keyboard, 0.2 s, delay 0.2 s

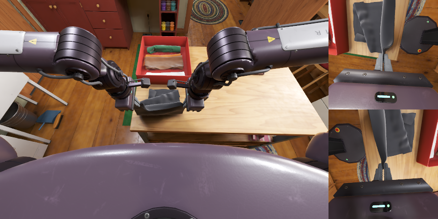R 96 434 248, -10 98 16, 0 -16 99, 4. L -113 434 250, 17 97 16, 1 16 -99, 3. Base. Head 0 63. Camera 602, 1 89 46, 100 -1 0

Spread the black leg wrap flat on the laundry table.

R> d2 r30 w12 i2 x1 L> d1 r31 w13 i2
